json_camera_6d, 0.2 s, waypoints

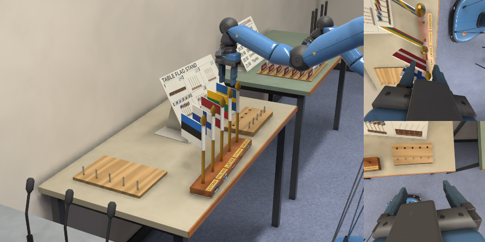R 558 -268 2523, -33 71 62, 37 -51 78, 94. L 188 -165 2214, 1 92 38, 76 24 -60, 45. Base. Camera 1865, -1 -92 -40
{"right": {"position": [0.558, -0.268, 2.523], "rotation": [-0.869, -0.484, 0.101, 0.372, -0.505, 0.779], "gripper": 0.094}, "left": {"position": [0.188, -0.165, 2.214], "rotation": [0.645, -0.300, 0.703, 0.765, 0.239, -0.599], "gripper": 0.045}, "base": [0.000, 0.000, 0.000]}

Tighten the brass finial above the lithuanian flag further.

{"right": {"position": [0.558, -0.268, 2.523], "rotation": [-0.869, -0.485, 0.100, 0.371, -0.505, 0.779], "gripper": 0.094}, "left": {"position": [0.198, -0.158, 2.240], "rotation": [0.361, -0.359, 0.861, 0.933, 0.120, -0.341], "gripper": 0.045}, "base": [0.000, 0.000, 0.000]}
